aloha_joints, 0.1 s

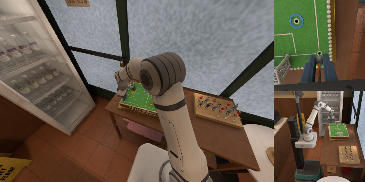R joints -54 33 97 0 51 138, 390 448 103, 0 0 -100, -100 -10 0, 13. Torso joints 527. Base. Camera -2 181 679, 64 26 -72, 38 -92 0
[-0.937, 0.571, 1.690, -0.001, 0.883, 2.409, 0.12, 0.527, 0.000, 0.000, 0.000]

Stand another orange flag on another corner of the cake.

[-0.939, 0.585, 1.698, -0.009, 0.861, 2.411, 0.09, 0.527, 0.000, 0.000, 0.000]
